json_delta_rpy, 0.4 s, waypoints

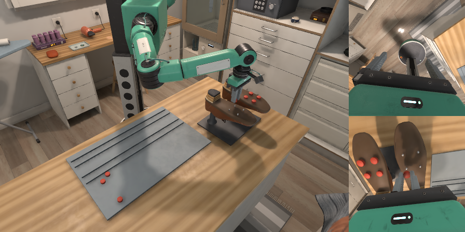R 546 -545 193, 0 1 -100, -63 -78 0, 19. L 416 184 371, 0 0 -100, 0 -100 0, 110. Base. Camera 375 -1391 797, -9 75 -65, 99 12 0

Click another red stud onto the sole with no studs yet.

{"right": {"position": {"x": 4.7, "y": -1.4, "z": -14.3}, "rotation": {"roll": -0.1, "pitch": 0.4, "yaw": 0.0}, "grip": 0.09}, "left": {"position": {"x": 0.1, "y": 0.0, "z": -0.1}, "rotation": {"roll": 0.0, "pitch": 0.1, "yaw": 0.0}}}
